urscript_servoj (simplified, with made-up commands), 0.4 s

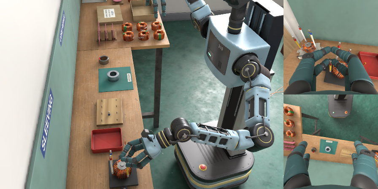R joints -24 147 68 81 -39 115 139, 372 -175 1193, 0 0 -100, 0 100 0, 112, tips 19 -66 131, 19 66 131, -19 66 131, -19 -66 131. L joints 39 61 -24 93 47 -45 111, 672 416 943, 91 0 -41, 0 -100 0, 0, tips 19 7 130, 19 -6 130, -19 -10 131, -19 9 131. Torso joints 560. Base. Camera 792 1031 1817, -21 -71 -67, -96 29 -1
right: servoj([-0.4225, 2.5598, 1.1829, 1.4170, -0.6777, 2.0046, 2.4195])
right: rq_move(0)
right: set_thumb([0.019, -0.066, 0.131])
right: set_index([0.019, 0.066, 0.131])
right: set_middle([-0.019, 0.066, 0.131])
right: set_ring([-0.019, -0.066, 0.131])
left: servoj([0.6742, 1.0560, -0.4211, 1.6313, 0.8275, -0.7901, 1.9309])
left: rq_move(255)
left: set_thumb([0.019, 0.007, 0.130])
left: set_index([0.019, -0.006, 0.130])
left: set_middle([-0.019, -0.010, 0.131])
left: set_ring([-0.019, 0.009, 0.131])
set_torso([0.560])
set_base([0.000, 0.000, 0.0000])

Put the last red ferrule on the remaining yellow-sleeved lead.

left: servoj([0.6570, 1.0545, -0.4205, 1.6310, 0.8181, -0.7753, 1.9365])
left: rq_move(227)
left: set_thumb([0.019, 0.014, 0.131])
left: set_index([0.019, -0.015, 0.131])
left: set_middle([-0.019, -0.015, 0.131])
left: set_ring([-0.019, 0.015, 0.131])
set_base([0.000, 0.000, -0.0002])
